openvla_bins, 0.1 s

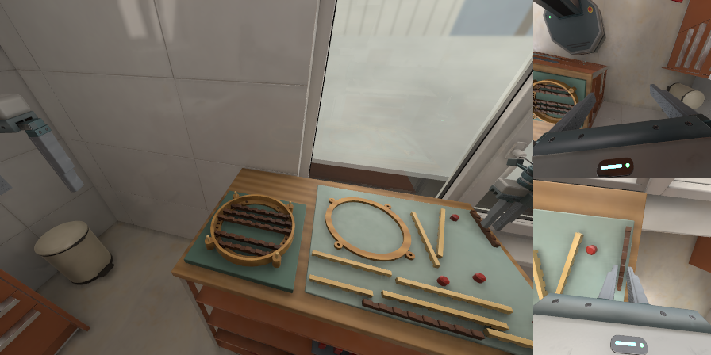R 754 158 653, 0 81 59, 95 19 -25, 21. L -453 16 386, 0 81 59, -100 4 -6, 128. Base. Camera 561, 0 -81 -59

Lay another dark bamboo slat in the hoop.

128 130 130 128 128 128 42 128 128 128 128 128 128 255 128 128 128
